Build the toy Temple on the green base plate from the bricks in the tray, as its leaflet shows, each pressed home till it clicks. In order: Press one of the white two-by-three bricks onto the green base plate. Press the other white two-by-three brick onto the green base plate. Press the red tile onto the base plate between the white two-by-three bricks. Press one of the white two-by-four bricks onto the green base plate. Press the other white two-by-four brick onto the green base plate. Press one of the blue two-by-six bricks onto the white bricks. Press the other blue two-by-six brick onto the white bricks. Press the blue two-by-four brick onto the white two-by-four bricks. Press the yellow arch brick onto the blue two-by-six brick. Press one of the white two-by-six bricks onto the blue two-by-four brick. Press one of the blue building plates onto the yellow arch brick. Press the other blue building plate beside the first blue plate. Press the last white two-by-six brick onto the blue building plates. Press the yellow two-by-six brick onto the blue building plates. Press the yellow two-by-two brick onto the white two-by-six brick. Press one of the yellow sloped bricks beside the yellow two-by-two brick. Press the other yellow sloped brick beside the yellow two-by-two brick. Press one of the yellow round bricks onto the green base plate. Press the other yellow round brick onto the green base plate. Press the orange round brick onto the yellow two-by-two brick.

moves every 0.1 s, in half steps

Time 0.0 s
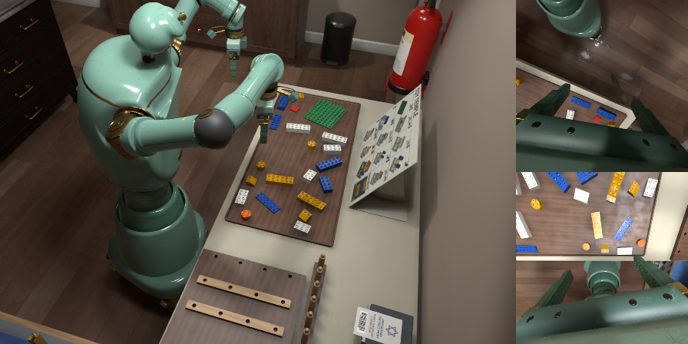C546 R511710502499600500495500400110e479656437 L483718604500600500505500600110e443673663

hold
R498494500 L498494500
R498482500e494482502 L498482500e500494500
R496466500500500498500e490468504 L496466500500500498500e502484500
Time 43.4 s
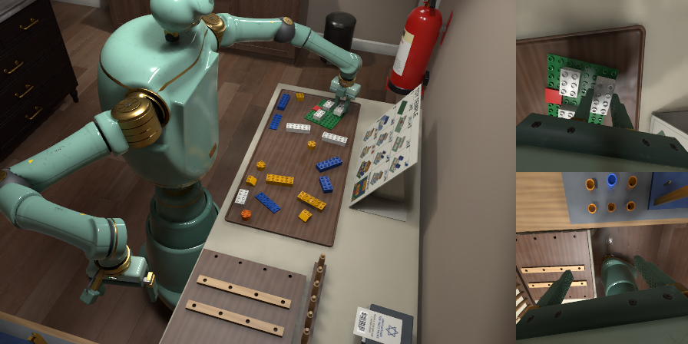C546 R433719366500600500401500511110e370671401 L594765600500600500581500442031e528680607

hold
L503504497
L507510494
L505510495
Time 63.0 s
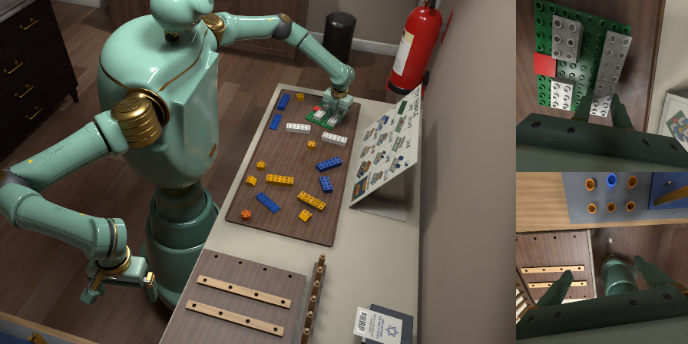C546 R433719366500600500401500511110e370671401 L586769586502600499582498443031e526679611

hold
hold
L499494502
L499480502
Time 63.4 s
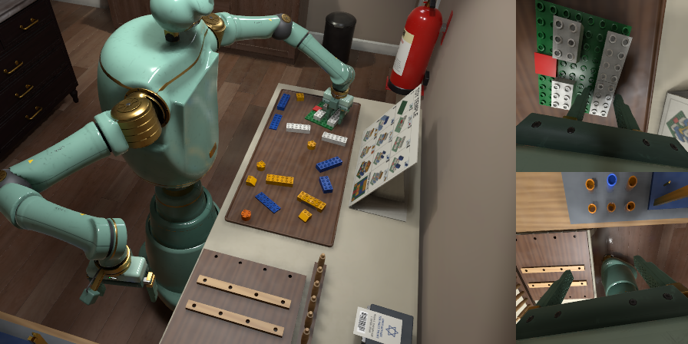C546 R433719366500600500401500511110e370671401 L586768586501600499582499443044e526679611

L495462503
L486446508500496500500
L463450523500492500500
L434468541498490501500
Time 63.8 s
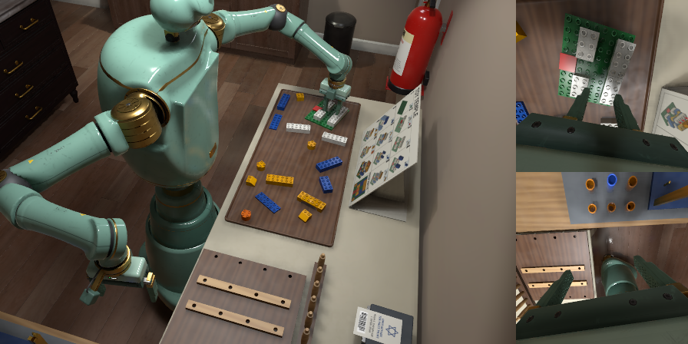C546 R433719366500600501401500511110e370671401 L580758590502600499584498446044e521673618

L415484552499488502500e435472567
L408492558501488502500
L407498556501488502500
L407502556501486502500
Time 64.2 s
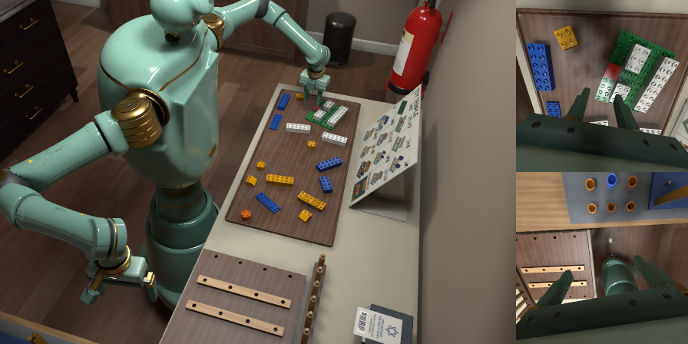C546 R433719366500600500401500511110e370671401 L563756601502600500588498453044e505668632

L407506556499486502500
L409510556499488502500
L415514552501488502500
L426516547501490502500
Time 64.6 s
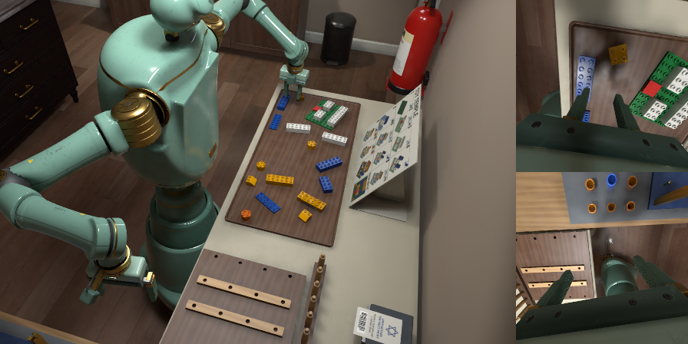C546 R433719366500600500401500511110e370671401 L541759614501600500593499463044e488665640

L443518536501492502500
L466520521501494502500
L484516510
hold
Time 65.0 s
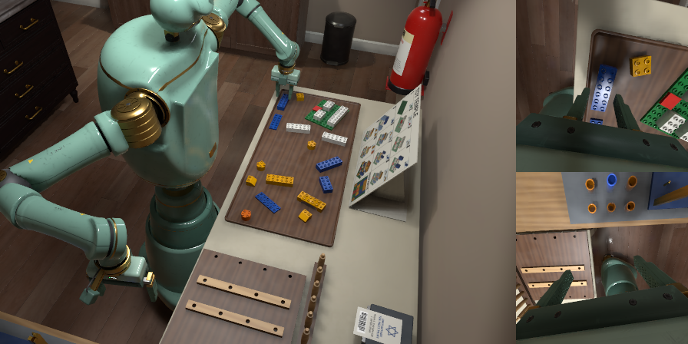C546 R433719366500600500401500511110e370671401 L535762618500600500594500466044e482663642

hold
hold
L500506500500498500500
L500514500
L502522499
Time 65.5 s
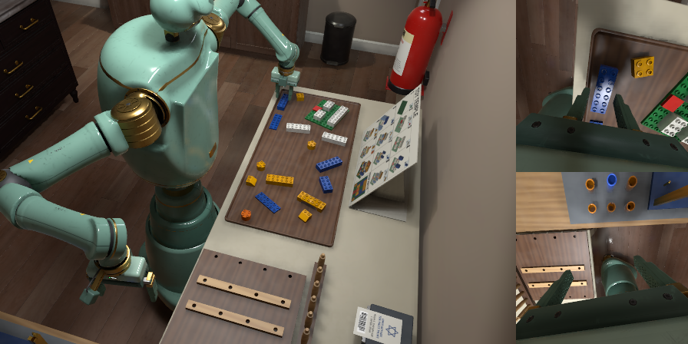C546 R433719366500600500401500511110e370671401 L535764618500600500594500467044e483664642

L501528502
L500524500
L500514500
L500506500
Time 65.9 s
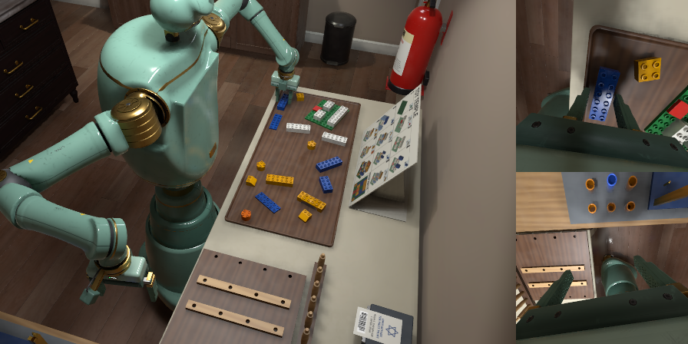C546 R433719366500600500401500511110e370671401 L535769618500600500594500467044e486665641

L500502500
hold
L500500500500500500460
L500500500500500500460
L498500501500500500460
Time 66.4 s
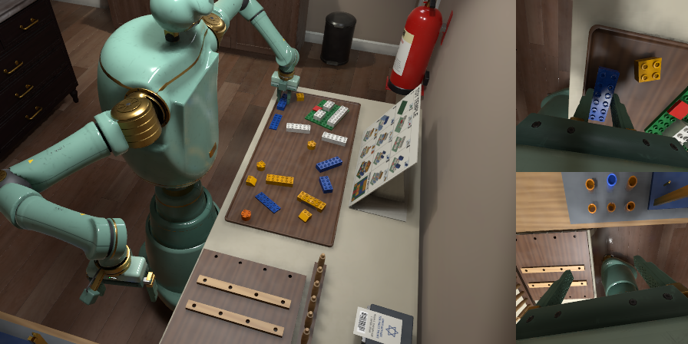C546 R433719366500600500401500511110e370671401 L535769618500600500594500467031e486665641

L498500501500500500490
L500496500500500500490
L500486500500500500490
L502472499500498500500
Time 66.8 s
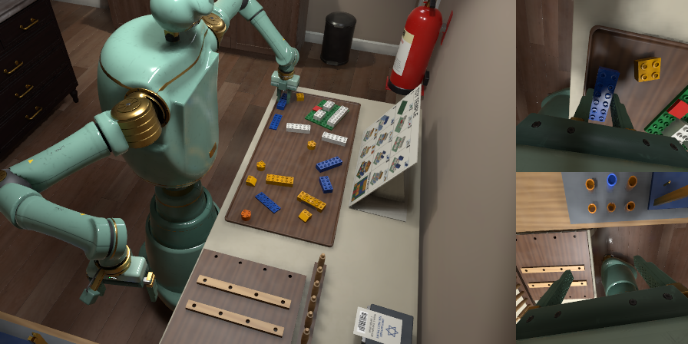C546 R433719366500600500401500511110e370671401 L535768618500600500594500467031e485665641

L506458498500488500500
L514450496500478500500
L531462494500470500500
L549480491500464500500
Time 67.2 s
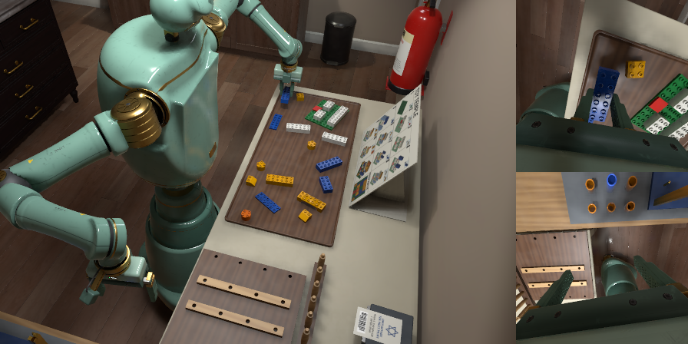C546 R433719366500600500401500511110e370671401 L538759618500600500598500478031e483663642

L559490488500462500500
L561494488500464500500
L559494488499464498500
L559494488499464498500
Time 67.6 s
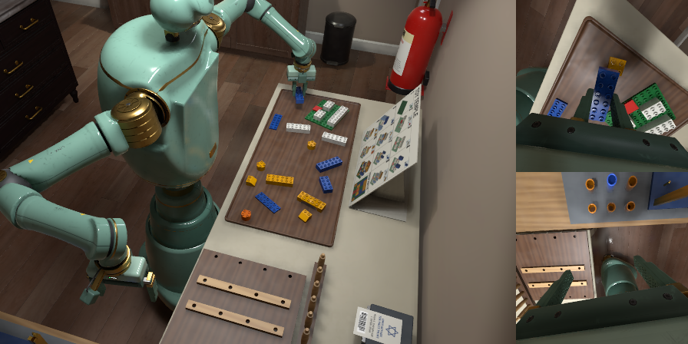C546 R433719366500600500401500511110e370671401 L552757615500600500600500510031e493666638

L559494488500464500500
L559496488502464499500e551508474
L559496488501464498500e550502472
L559496488499464498500
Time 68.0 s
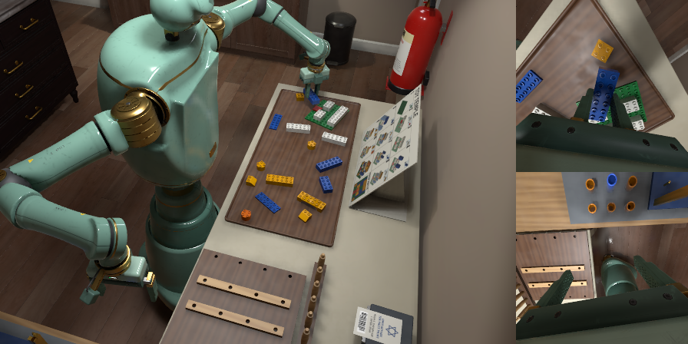C546 R433719366500600500401500511110e370671401 L564757612500600500594500534031e504668633

L557498489500464500500
L559498488502464499500
L559498488501464498500
L557498489499462498500
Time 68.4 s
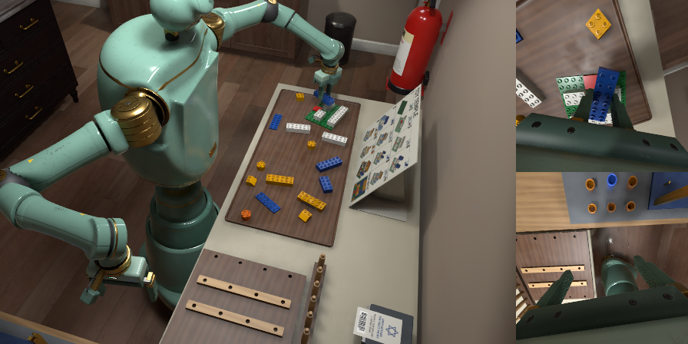C546 R433719366500600500401500511110e370671401 L578756609500600500579500562031e514670625

L557502489499462498500
L555508489501466498500
L541516491502474499500
L524518496500482500500
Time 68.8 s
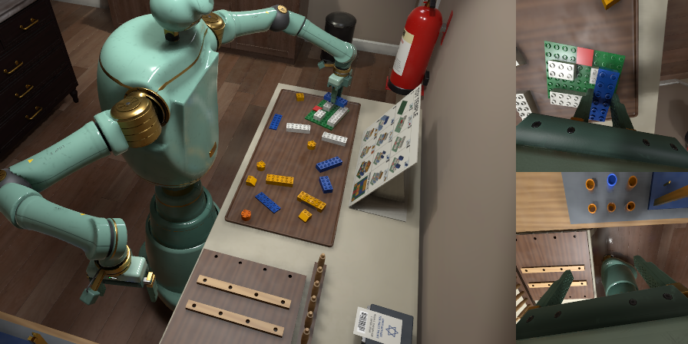C546 R433719366500600500401500511110e370671401 L589758607500600500562500578031e524674615

L508512500
L501504502501498498500
hold
L500498500500500500500
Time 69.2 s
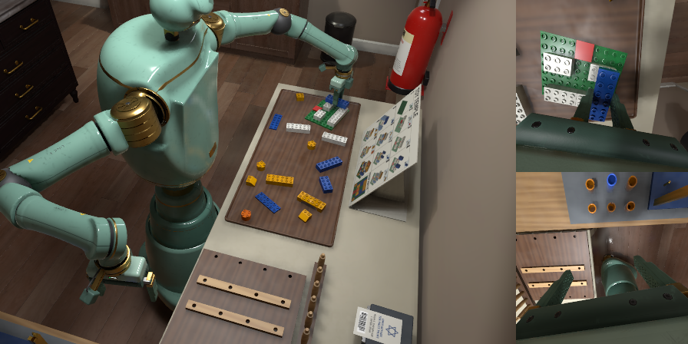C546 R433719366500600500401500511110e370671401 L591760607500600500557500582031e524675613

hold
hold
hold
hold
L500506500
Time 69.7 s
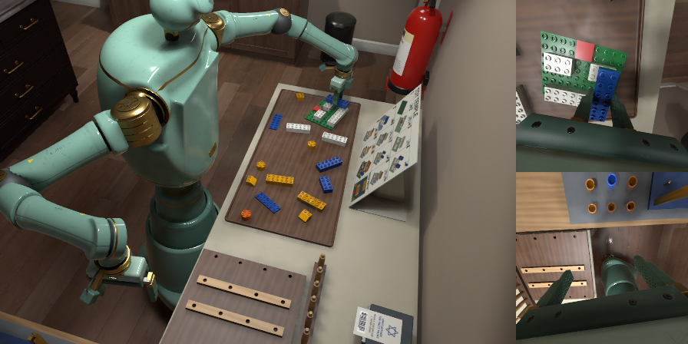C546 R433719366500600500401500511110e370671401 L591760607500600500558500582031e525675613

L500512500
L502510499
L502506499
hold
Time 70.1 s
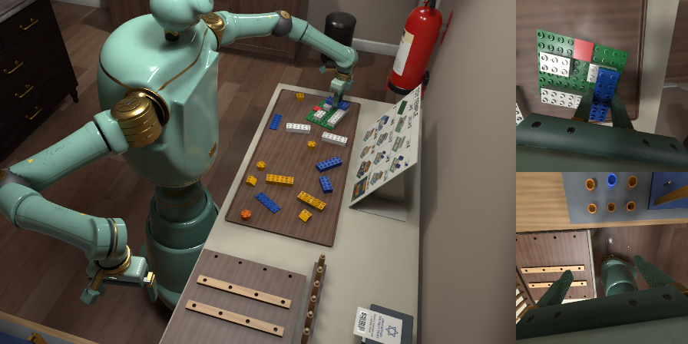C546 R433719366500600500401500511110e370671401 L591762607500600500558500582031e525677612

L498502501
L498504501
L498506501
L498512501
L498518501
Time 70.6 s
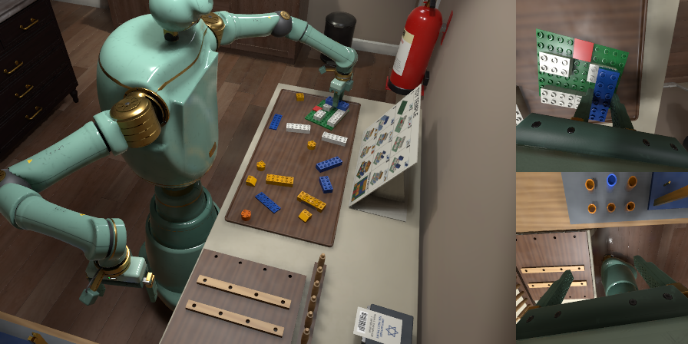C546 R433719366501600501401500511110e370671401 L591762607500600500558500582031e525677612

L498522501
L499524502499500502500
L498522501
L498518501
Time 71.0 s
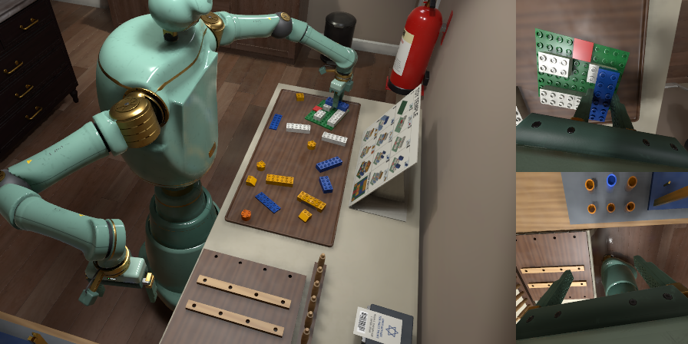C546 R433719366501600501401501511110e370671401 L591763607500600500558500582031e526678611

L498510501
L498502501
hold
hold
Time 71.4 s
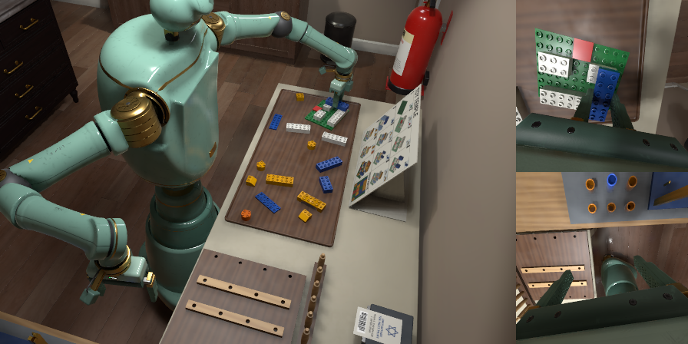C546 R433719366500600500401500511110e370671401 L591763607500600500558500582031e525677612

L498500501
hold
L498500501501500502513
hold
L500500500
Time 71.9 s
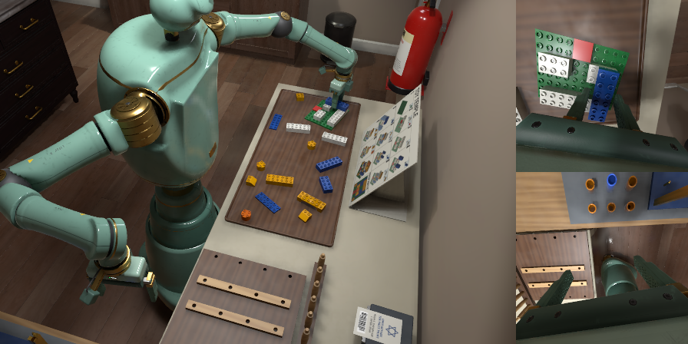C546 R433719366500600500401500511110e370671401 L591763607500600500558500582044e525677612

hold
L500498500
L500486500e498488507
L499470496e497478513
